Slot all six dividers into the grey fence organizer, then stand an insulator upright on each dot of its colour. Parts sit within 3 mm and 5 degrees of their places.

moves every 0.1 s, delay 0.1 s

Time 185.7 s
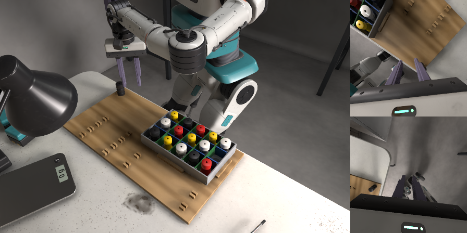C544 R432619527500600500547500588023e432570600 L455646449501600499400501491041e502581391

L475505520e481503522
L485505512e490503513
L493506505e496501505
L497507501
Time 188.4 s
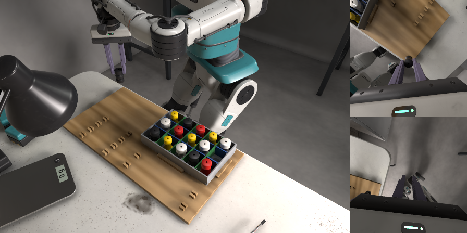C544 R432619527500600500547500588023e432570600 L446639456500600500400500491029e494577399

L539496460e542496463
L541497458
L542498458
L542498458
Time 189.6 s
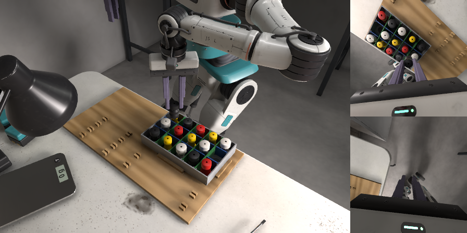C544 R432619527501600500547500588023e432570600 L498636402500600500400500491029e567574372

L542501457
L541501459
L537502463
L531503468e528495517
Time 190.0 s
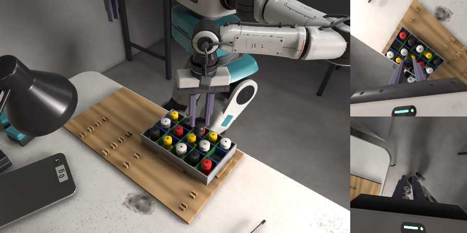C544 R432619527501600500547500588023e432570600 L516637383500600500400500491029e591569381

L522504477e518499512
L513504486
L506506494
L502506498
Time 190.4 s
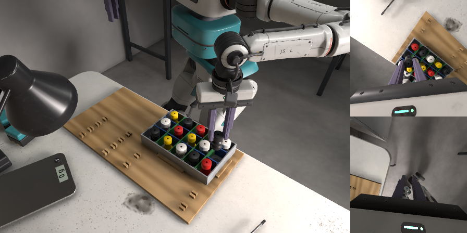C544 R432619527500600500547500588023e432570600 L526638373500600500400500491029e600568387

hold
L500501500
hold
hold
L500508500
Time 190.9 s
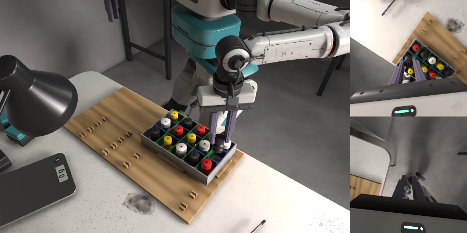C544 R432619527500600500547500588023e432570600 L527640372500600500400500491029e600568387

L500517500
L500523500
L500525500
L500523500
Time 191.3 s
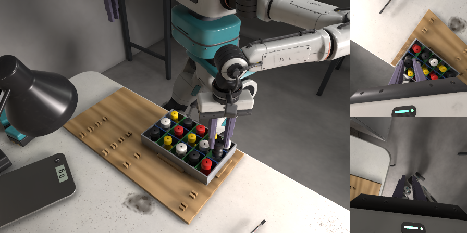C544 R432619527500600500547500588023e432570600 L527646372500600500400500491029e600568386

L500518500500500500510
L500511500
L500505500
hold
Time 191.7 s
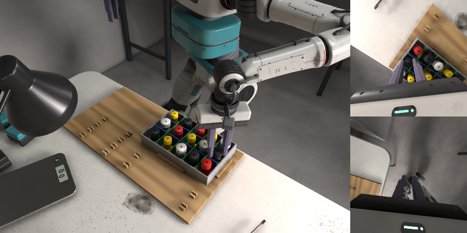C544 R432619527500600500547500588023e432570600 L527654372501600500400501491037e598568385

hold
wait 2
L500495500
L500489500
L500482501
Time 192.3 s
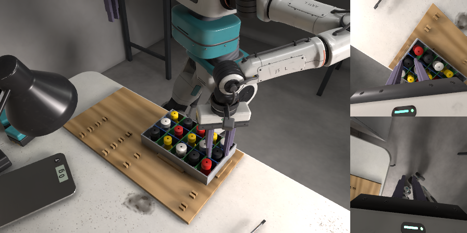C544 R432619527500600500547500588023e432570600 L527654372500600500400500491039e598568385

L499478501500500500540
L496480502500500500540
L491482504500500500540
L484476507500500500540
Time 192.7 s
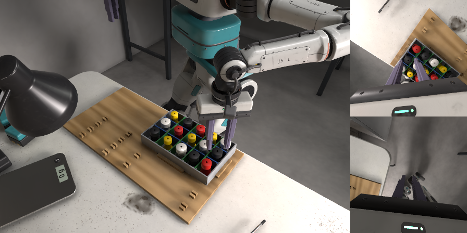C544 R432619527500600500547500588023e432570600 L526645373500600500400500491045e599567386

L478468510500500500540
L477465510500500500530
L480469509
L485478506
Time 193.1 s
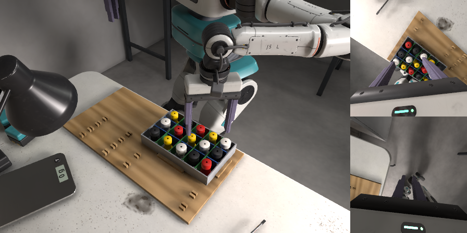C544 R432619527500600500547500588023e432570600 L518632376500600499400500491107e593569382

L491487504
L496494502
hold
hold
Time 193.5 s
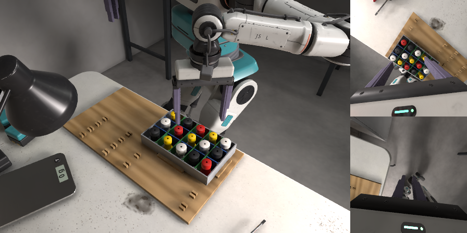C544 R432619527500600500547500588023e432570600 L513626378500600499400500491109e588569379

hold
hold
hold
hold
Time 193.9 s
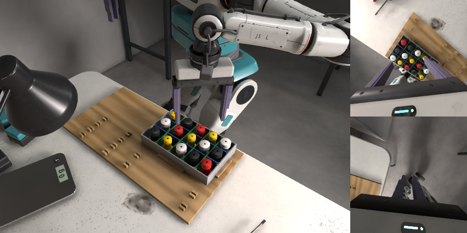C544 R432619527500600500547500588023e432570600 L513626378500600500400500491109e588569379

hold
hold
hold
hold
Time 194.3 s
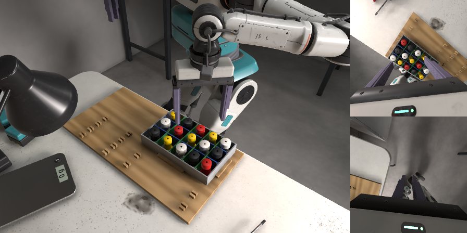C544 R432619527500600500547500588023e432570600 L513626378500600500400500491109e588569379

done
